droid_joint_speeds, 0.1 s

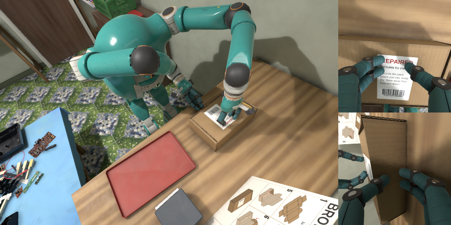R joints 138 6 -111 118 51 -97 -29, 428 86 874, 88 0 -47, -47 0 -88, 16, tips 0 -17 145, 12 16 147, -12 16 146. L joints 121 49 -87 80 -78 84 -33, 582 96 920, 3 0 -100, 1 -100 0, 35, tips 0 27 146, 12 -26 147, -12 -26 147. Torso joints 401. Base. Camera 778 -247 1523, -53 25 -81, 61 78 -16

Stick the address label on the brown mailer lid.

[0.00, 0.01, 0.00, -0.01, -0.01, 0.01, -0.01, 0.87, 0.000, 0.000, 0.000, 0.000, 0.000, 0.000, 0.000, 0.000, 0.000, 0.00, 0.14, 0.01, 0.38, -0.02, -0.04, 0.23, 0.73, 0.000, 0.000, 0.000, 0.000, 0.000, 0.000, 0.000, 0.012, -0.003, -0.001, 0.000, 0.000, 0.00]
